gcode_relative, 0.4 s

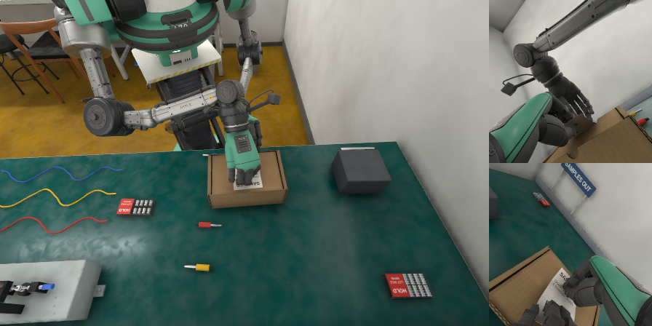R 545 -23 94, -1 -6 -100, 98 -20 0, 0, tips 13 43 124, 21 49 125, 4 50 125, -13 51 121, -28 53 109. L 487 -4 110, 82 -32 -47, -43 17 -88, 0, tips 15 -40 124, 22 -51 126, 4 -52 125, -12 -55 121, -27 -49 109. Base. Camera 823 -184 606, -51 28 -81, 50 87 -1

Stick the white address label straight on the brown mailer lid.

T1 M100 (thumb) -0.2 -1.5 2.0
T2 G91 G1 X0.0 Y0.0 Z0.0 A0.0 B0.0 C0.0 S0.6
T2 M100 (thumb) -0.2 7.0 2.0
T2 M100 (index) 0.8 -5.8 2.3
T2 M100 (middle) -0.1 -2.3 0.7
T2 M100 (ring) 0.0 -0.9 0.0
T2 M100 (little) -0.1 -1.0 0.0
